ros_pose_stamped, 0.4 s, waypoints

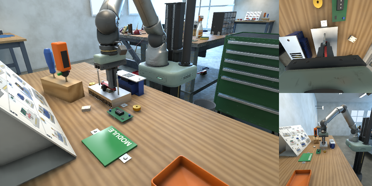R 531 214 70, 0 0 -100, 100 -1 0, 8. Base. Camera 874 744 321, -61 -67 -42, -73 68 -2
pose: {position: {x: 0.5313, y: 0.2139, z: 0.0700}, orientation: {x: 0.709, y: 0.705, z: 0.000, w: 0.000}}
gripper: {position: 0.0078}
base: {forward: 0.0000, left: 0.0000, turn_left: 0.000}

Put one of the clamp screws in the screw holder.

pose: {position: {x: 0.5312, y: 0.2123, z: 0.1152}, orientation: {x: 0.712, y: 0.702, z: 0.001, w: 0.000}}
gripper: {position: 0.0000}
